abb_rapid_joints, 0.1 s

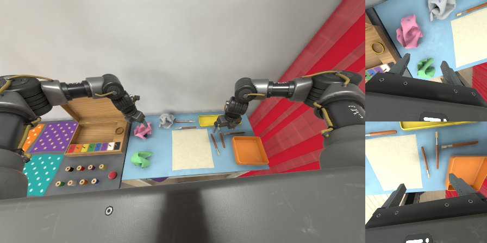R joints 79 41 -103 109 -73 -15 150, 451 -276 231, 0 0 -100, 12 -99 0, 110. L joints 82 31 -105 94 -65 -8 119, 529 213 237, 4 -9 -100, -54 -84 5, 79. Torso joints 931. Base. Head -5 57. Camera 120 -6 854, 54 -5 -84, -9 -100 0
T_ROB_R: MoveAbsJ [78.6,40.6,-103.3,108.7,-72.7,-14.8,149.8], vmax, fine, tool0;
T_ROB_R: g_MoveTo 110.0;
T_ROB_L: MoveAbsJ [81.9,30.9,-105.3,93.6,-65.3,-7.9,119.1], vmax, fine, tool0;
T_ROB_L: g_MoveTo 79.0;
Set_torso [931.2];
Set_base [0.0,0.0,0.0];
Set_head [-4.9,57.0];

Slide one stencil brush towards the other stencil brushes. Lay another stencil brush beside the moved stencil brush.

T_ROB_R: MoveAbsJ [78.6,40.7,-103.3,108.9,-72.7,-14.8,149.9], vmax, fine, tool0;
T_ROB_R: g_MoveTo 73.0;
T_ROB_L: MoveAbsJ [81.7,26.5,-105.0,91.0,-64.1,-7.6,113.1], vmax, fine, tool0;
T_ROB_L: g_MoveTo 73.0;
Set_head [-4.8,57.0];
